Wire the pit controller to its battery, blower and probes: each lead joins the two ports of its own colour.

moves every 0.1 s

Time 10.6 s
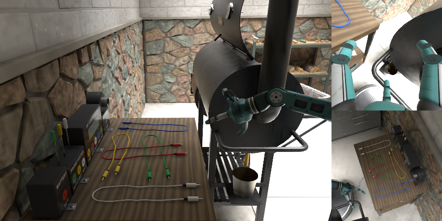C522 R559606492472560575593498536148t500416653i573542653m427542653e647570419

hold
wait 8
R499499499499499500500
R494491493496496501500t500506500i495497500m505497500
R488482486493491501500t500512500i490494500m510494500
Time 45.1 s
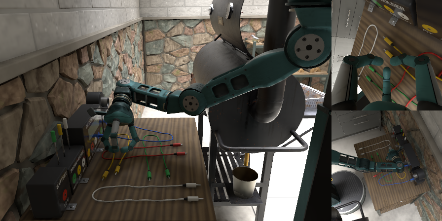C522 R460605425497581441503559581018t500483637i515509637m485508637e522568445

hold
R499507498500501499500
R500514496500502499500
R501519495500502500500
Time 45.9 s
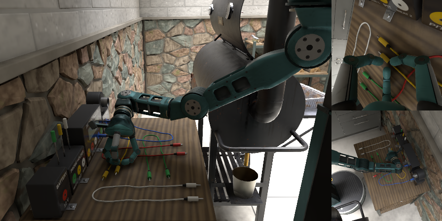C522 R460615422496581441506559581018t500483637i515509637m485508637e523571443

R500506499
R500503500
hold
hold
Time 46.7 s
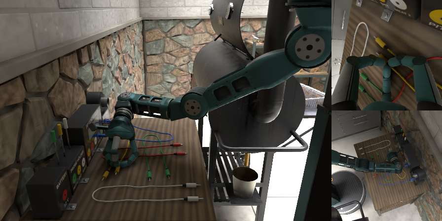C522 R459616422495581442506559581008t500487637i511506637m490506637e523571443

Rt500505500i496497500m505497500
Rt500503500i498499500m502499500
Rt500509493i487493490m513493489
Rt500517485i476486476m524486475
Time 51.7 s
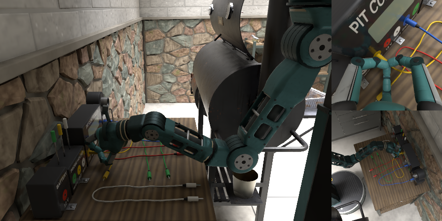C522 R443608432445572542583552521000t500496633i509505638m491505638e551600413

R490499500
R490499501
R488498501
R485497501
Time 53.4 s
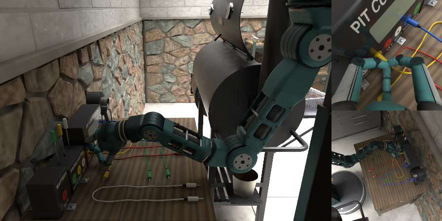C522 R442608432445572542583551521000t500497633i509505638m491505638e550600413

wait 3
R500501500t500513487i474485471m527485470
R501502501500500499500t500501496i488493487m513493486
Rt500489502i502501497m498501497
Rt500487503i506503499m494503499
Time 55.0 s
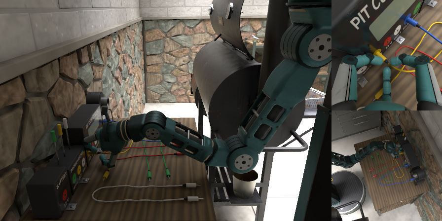C522 R444608431445573541584549525019t500480638i515508636m485509636e551600413

R503497490506480487500
R502502490506479488500t500502499
R500505493505483491500t500504498
R500510497503490494500
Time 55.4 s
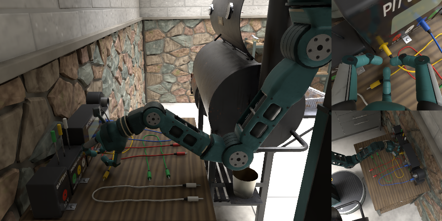C522 R444609427447578533580532551019t500481637i515508636m485509636e548599415

R500513499
R500513500
R501512499
R502512500i500500502
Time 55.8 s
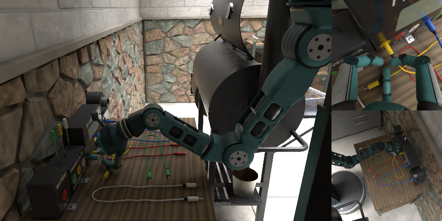C522 R445612427447579533579530554017t500483636i514508635m485508636e549599416

R503508501
R510506501i500500502
R517506500i501500502
R521505500i501501502m498501502
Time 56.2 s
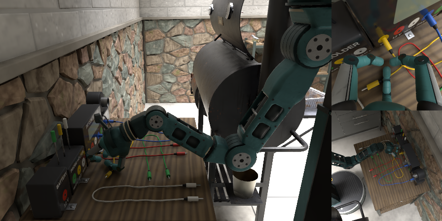C522 R448613427448579532579530554014t500483636i514508636m488507635e552601415

R522503500
R520503500m495503503
R517502500i500500499m494503503
R511497500m494504504
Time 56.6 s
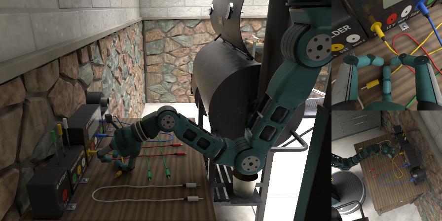C522 R456613427448579532579530554015t500483636i515509637m489507635e558603415

R505491500m493504504
R501481500
R500474500m498501501
R500479500m502499499
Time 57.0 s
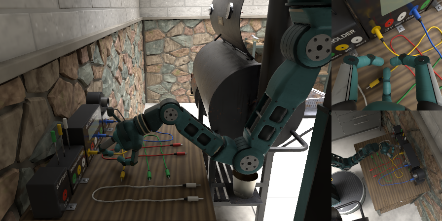C522 R457606427448579532579530554019t500483636i515508636m482510638e556602415

R500490500m503498498
hold
hold
R501499500497494499500
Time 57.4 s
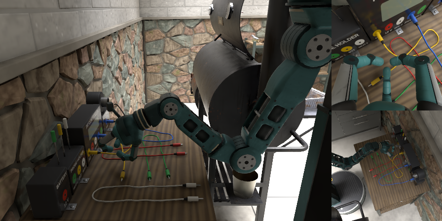C522 R457604427448579532579530554017t500483636i515508636m485509637e555602415

R501498500494487497500
R503497499491480496500
R504498498488476494500
R506499496487473493500
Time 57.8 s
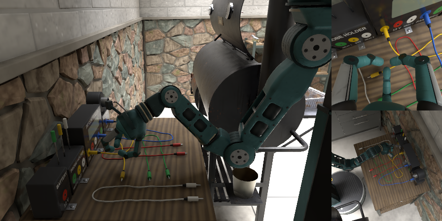C522 R458603425447585509565533568017t500483636i515508636m485509637e552600421

R506498495486473493500
R507498494486473493500
R506499493486473492500
R506499493487473492500
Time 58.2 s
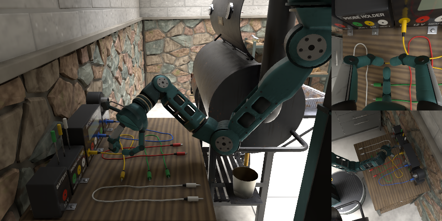C522 R461603422460588474539542582017t500483636i515508636m485509637e544594431

R506499493487473491500
R505501493488473491500
R504503493489474491500
R502506494491478493500
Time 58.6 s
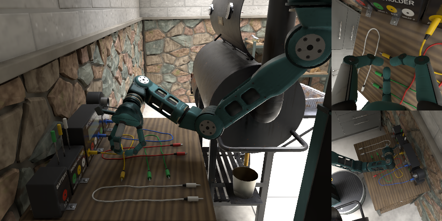C522 R464603418486585449513553584017t500483636i515508636m485509637e532584438

R501506495493484495500
R501504497496492497500
hold
hold
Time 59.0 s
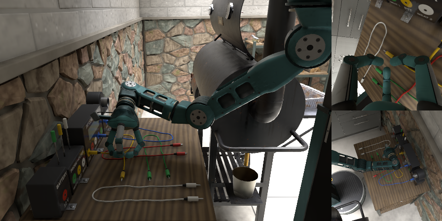C522 R465605417498581442503559581017t500483636i515508636m485509637e527578440

hold
R500508498
R499515497
R500520496500501500500
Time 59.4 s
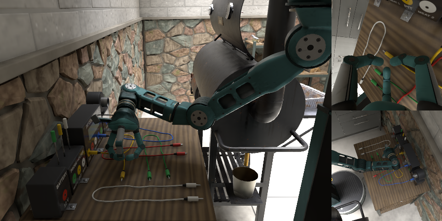C522 R465607416498581442504558581017t500483636i515508636m485509637e527578439

R500521496
R500518496
R500514497
R500510498
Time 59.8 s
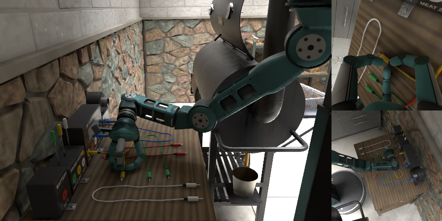C522 R465615415497581442504558581017t500483636i515508636m485509637e528580438

R500507499
R499503500
hold
hold
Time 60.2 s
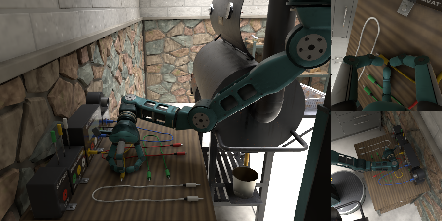C522 R465616415497581442504558581017t500483636i514508636m486508636e528580438

Rt500502500i498499500m502499500
Rt500505500i496498500m504498500
R500503500
Rt500504500i496498500m504498500
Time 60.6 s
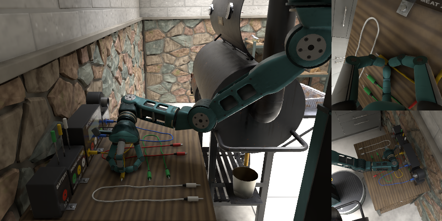C522 R465616415497581442504558581010t500487636i512507636m488507636e528580438

Rt500504500i496498500m504498500
Rt500504500m504498500
Rt500503498i495497496m505497496
Rt500511491i483490484m517490484
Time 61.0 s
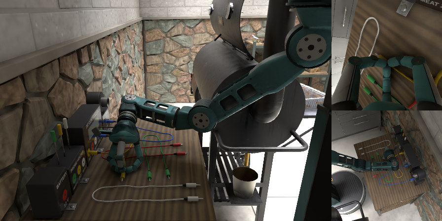C522 R465616415497581442504558581005t500491636i510506637m490506637e528580438

Rt500518484i474485470m525485470
Rt500519483i473484467m528484467
Rt500517486i473484468
hold
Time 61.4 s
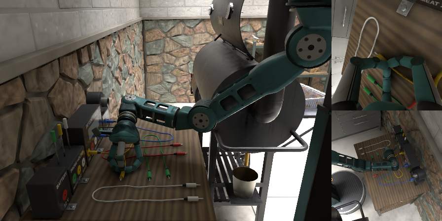C522 R465616415497581442504558581000t500495631i509505636m491505636e528580438

hold
Ri472484468
hold
hold
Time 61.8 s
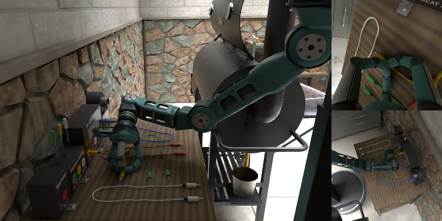C522 R465616415497581442504558581000t500495631i509505636m491505636e528580438

Rt500517486i472484467m528484467
hold
hold
hold
R500501499
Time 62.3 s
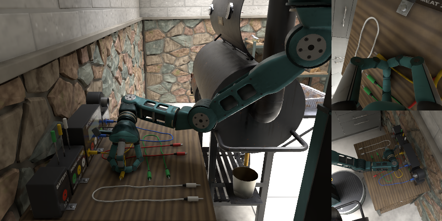C522 R465616415497581442504558581000t500496632i509505636m491505637e528580438

R499493498500500501500
R498483495501499504500
R494470487505497514500
R490465480509494523500i471483466
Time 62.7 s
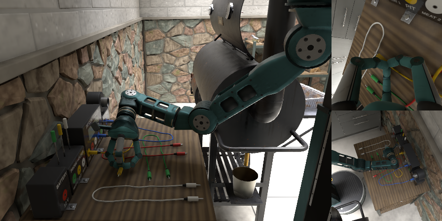C522 R463610413491583444498556583000t500496632i509505636m491505637e529581436

R488470475513491527500
R487479474514490527500m529483466
R488487474516490527500t500517485
R488490475518490526500
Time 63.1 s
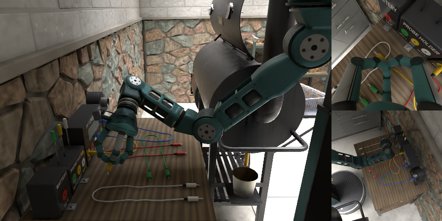C522 R457600402464584459469531590000t500496632i509505637m491505637e530585428

R488493476520490525500t500518485m529483465
R488493476521491523500
R489495477523491521500t500518484i471483465
R489496478524492520500m529483464
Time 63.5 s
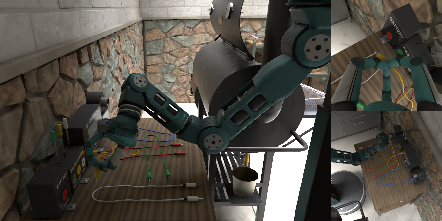C522 R452597393441577477453490587000t500496633i509505637m491505638e532588418

R489496478526492518500i470483464
R490497479528493516500
R490497480530494514500
R491498481531496512500
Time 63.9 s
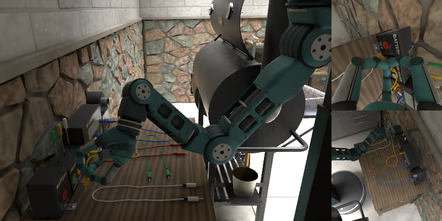C522 R447596385425566499452446569000t500496633i509505637m491505638e533588406

R491497482532497510500
R492497484532497507500
R493497486533498504500
R493497488533499502500
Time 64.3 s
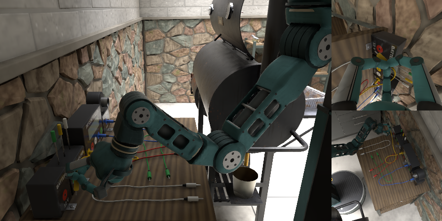C522 R443594379418552522456417535000t500496633i509505637m491505638e534586393

R494497490534500500500
R495497492533500497500
R497497494533499495500
R498497496533499493500
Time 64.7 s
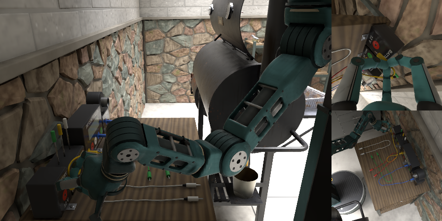C522 R441593375419539543453412492000t500496633i509505637m491505638e532579381

R499498499532499492500
R499498500531498490500
R500499502531496489500
R501498503531495489500t500519483
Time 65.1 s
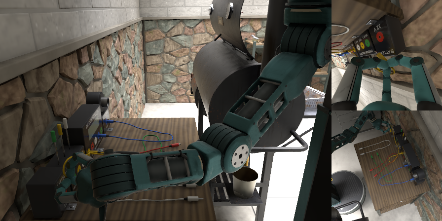C522 R441592376421527555444432453000t500496633i509505637m491505638e530571373

R502499505530494488500
R503499506530493487500m530483464
R503500508530491487500
R504501509529490487500m530483463
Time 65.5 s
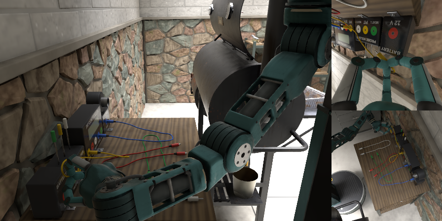C522 R441591378419517556442470424000t500496634i509505638m491505638e531570372

R504501510528489487500
R505501511527487487500t500519482
R505502512527486486500
R506502514526485486500
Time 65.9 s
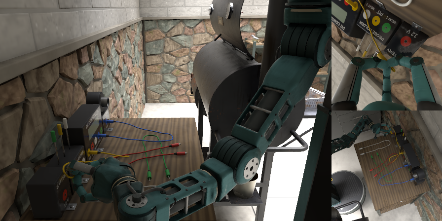C522 R443592382412513546456513411000t500496634i509505638m491505638e539584379

R505502515525483486500
R506503516524482486500
R506503516524481486500
R506504517523480485500
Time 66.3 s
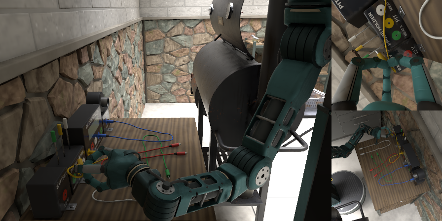C522 R445593388406519528485550415000t500496634i509505638m491505638e552597392

R506505518521479484500
R506506519519479484500
R505508519518478483500
R505509519517478483500
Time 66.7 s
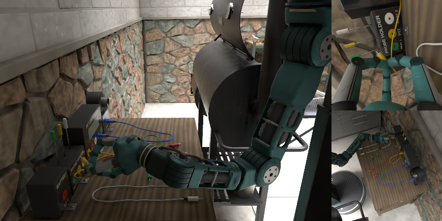C522 R447596395407537507524571434000t500496634i509505638m491505638e564604404

R504509518515480484500
R503509517513482484500
R502510516511484484500
R501513516510484483500i470482463
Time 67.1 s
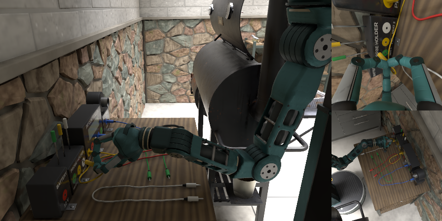C522 R449601402418557493555572458000t500496634i509505638m491505638e566605410

R499515515510485482500
R499511511508488487500
hold
hold
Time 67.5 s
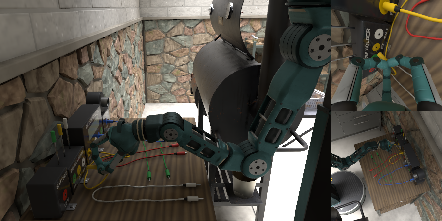C522 R449605406431571488572565475000t500496634i509505638m491505638e561604413

hold
hold
hold
hold
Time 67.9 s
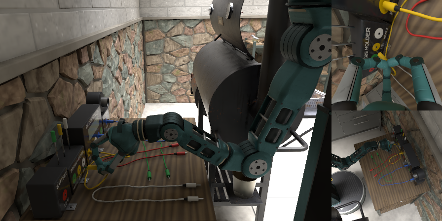C522 R449605406431572488572565475000t500496634i509505638m491505638e561604413

hold
R497505503502497495500t500520481
R494509505504495491500
R495507504503496493500
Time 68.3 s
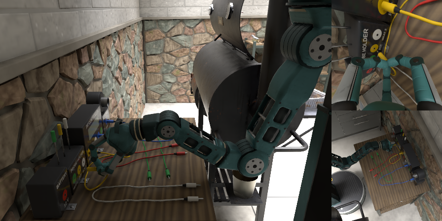C522 R448607407436576487577561479000t500496635i509505638m491505638e558603413

R498503502501498497500
hold
hold
hold
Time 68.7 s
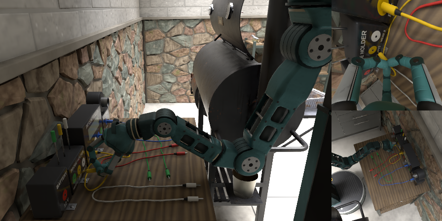C522 R448608408439578487579559481000t500496635i509505638m491505638e556602413

hold
hold
hold
R500500499500500501500
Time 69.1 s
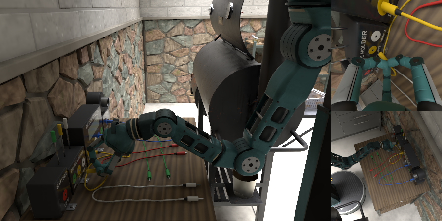C522 R448608408439578487579559481000t500495635i509505638m491505638e556602413

R500499499500500504500
R500499500499500506500
R500499500499500507500
R500500500498501506500
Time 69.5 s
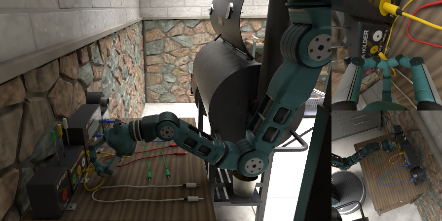C522 R448608407433573486574564481000t500495635i509505638m491505638e559604414

R500500499498501506500
R499500500499500505500
R496500500500500503500
R494500500
